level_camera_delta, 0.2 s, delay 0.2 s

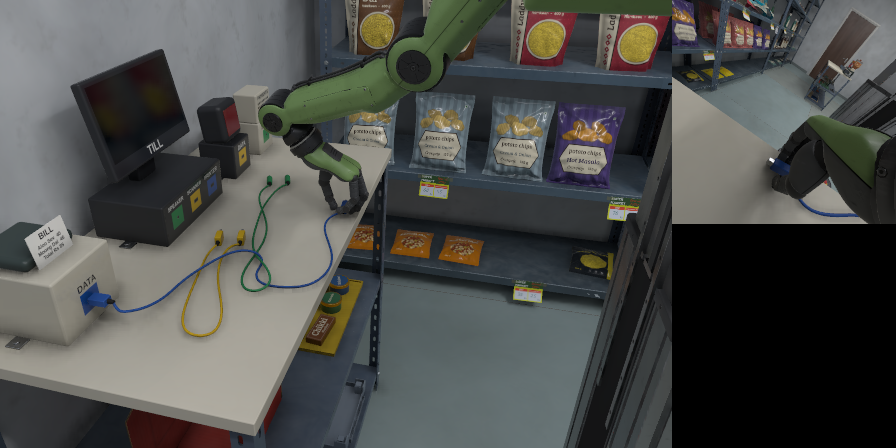R 10 523 1009, 3 100 7, 98 -1 -19, 20, tips 15 30 124, 21 65 125, 5 65 125, -12 47 117. Base. Camera 539, 0 49 87, 100 0 0

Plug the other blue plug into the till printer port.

R501502500500500500501t500500500i500500500m500500500r500501500
